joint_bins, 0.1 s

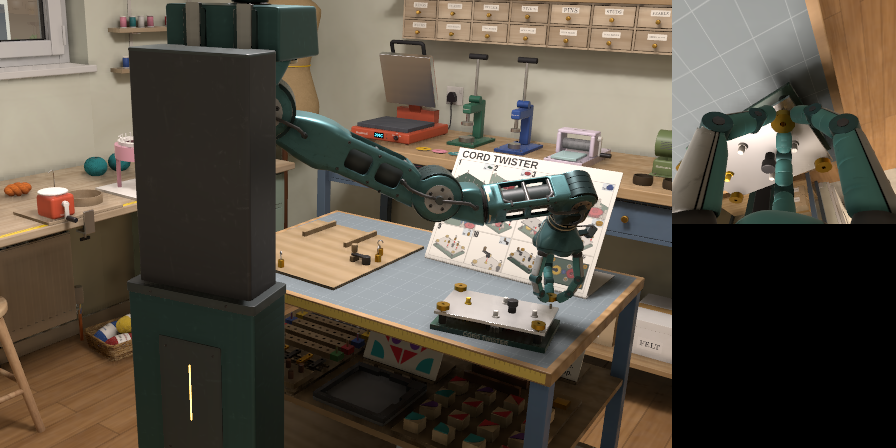R joints 63 58 41 40 -95 98, 403 -481 72, 0 0 -100, -91 -41 0, 21, tips 0 -19 152, 14 8 152, -18 10 152. Torso joints 676. Base. Camera -1104 -643 651, 88 37 -29, 40 -92 2

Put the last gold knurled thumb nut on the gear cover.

128 129 123 128 131 126 9 128 128 128 128 128 128 128 128 128 128 128 128 128
